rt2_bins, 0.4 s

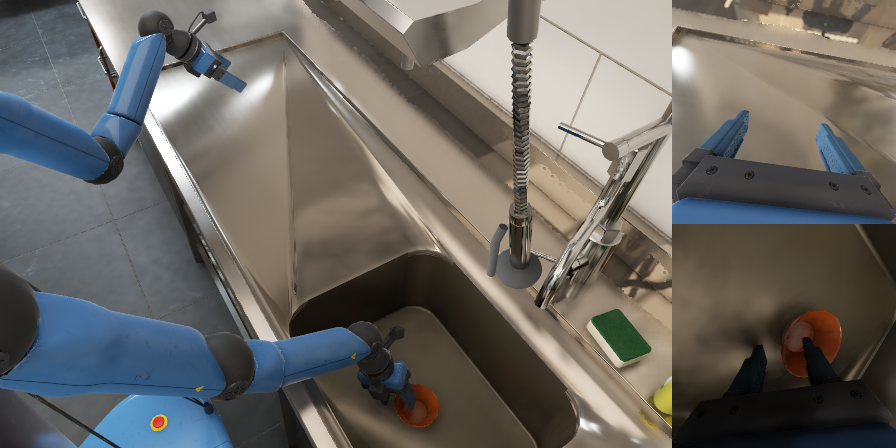R 595 -263 36, 26 -30 -92, 59 -70 39, 51. L 594 529 397, 67 0 -74, -2 -100 -1, 94. Camera 250 -597 1155, 32 57 -76, 87 -50 0

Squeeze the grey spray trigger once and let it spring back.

0 127 129 132 128 128 127 115 128 128 128 128 128 128 0
